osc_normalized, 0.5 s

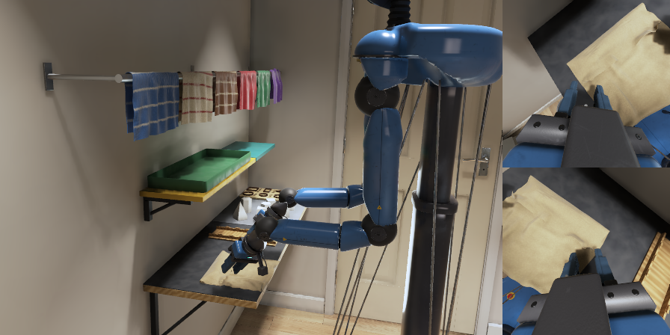R 493 -87 827, 60 24 -76, 65 -70 29, 33. L 497 145 827, 59 -26 -76, -68 -68 -29, 34. Base. Camera 106 1441 1468, 24 -95 -22, -97 -25 2

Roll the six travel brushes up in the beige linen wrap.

[-0.194, -0.013, 0.056, -0.404, -0.153, 0.243, 0.12, -0.185, 0.004, 0.055, 0.401, -0.175, -0.244, 0.13, 0.000, 0.000, 0.000]
